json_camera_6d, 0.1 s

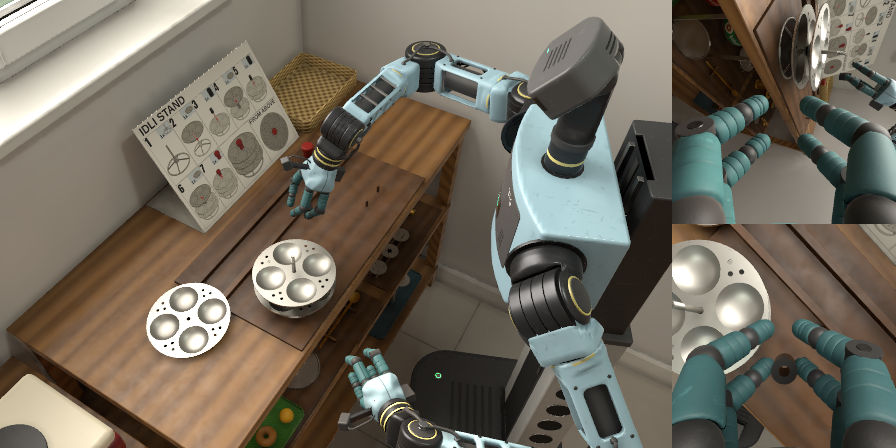R -77 -37 1318, -41 68 61, -27 -72 64, 13, tips 19 -15 131, 19 14 131, -19 16 131, -19 -16 131. L 47 264 1115, -36 -36 86, -16 -88 -44, 24, tips 18 20 131, 19 -20 131, -19 -20 131, -19 20 131. Base. Camera 1127, 0 -66 -75
{"right": {"position": [-0.077, -0.037, 1.318], "rotation": [-0.872, -0.097, -0.480, -0.269, -0.724, 0.635], "gripper": 0.013, "thumb": [0.019, -0.015, 0.131], "index": [0.019, 0.014, 0.131], "middle": [-0.019, 0.016, 0.131], "ring": [-0.019, -0.016, 0.131]}, "left": {"position": [0.047, 0.264, 1.115], "rotation": [-0.920, 0.296, -0.257, -0.162, -0.884, -0.438], "gripper": 0.024, "thumb": [0.018, 0.020, 0.131], "index": [0.019, -0.020, 0.131], "middle": [-0.019, -0.020, 0.131], "ring": [-0.019, 0.020, 0.131]}, "base": [0.000, 0.000, 0.000]}

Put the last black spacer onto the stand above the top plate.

{"right": {"position": [-0.092, 0.006, 1.260], "rotation": [-0.811, -0.008, -0.585, -0.425, -0.680, 0.598], "gripper": 0.013, "thumb": [0.019, -0.015, 0.131], "index": [0.019, 0.014, 0.131], "middle": [-0.019, 0.004, 0.127], "ring": [-0.019, -0.004, 0.126]}, "left": {"position": [0.047, 0.263, 1.115], "rotation": [-0.920, 0.296, -0.257, -0.162, -0.884, -0.438], "gripper": 0.024, "thumb": [0.018, 0.020, 0.131], "index": [0.019, -0.020, 0.132], "middle": [-0.019, -0.020, 0.131], "ring": [-0.019, 0.020, 0.131]}, "base": [0.000, 0.000, 0.000]}
